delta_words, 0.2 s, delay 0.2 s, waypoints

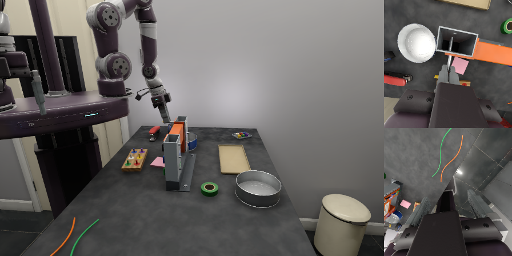R -384 132 459, 0 100 0, -82 0 -57, 94. L -117 315 956, 26 97 -3, -10 0 -99, 7. Base. Camera 501, 0 35 94, 100 1 0

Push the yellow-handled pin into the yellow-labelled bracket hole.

R right 0 L right 16 near 2 ccw 1 close 7 B500500500
